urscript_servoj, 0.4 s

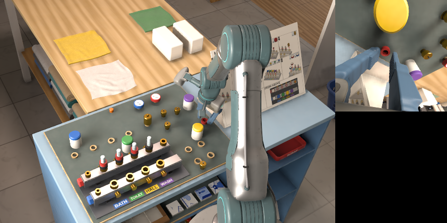R joints 26 33 114 -1 17 40, 534 -246 41, 24 -12 -96, 89 43 17, 29. Torso joints 214. Base. Camera -330 502 1172, 59 -40 -70, -52 -85 5
servoj([0.4530, 0.5829, 1.9920, -0.0149, 0.2908, 0.6931])
rq_move(173)
set_torso([0.214])
set_base([0.000, 0.000, 0.0000])

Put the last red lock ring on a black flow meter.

servoj([0.4503, 0.6024, 2.0025, -0.0417, 0.2557, 0.7201])
set_base([0.000, 0.000, 0.0001])
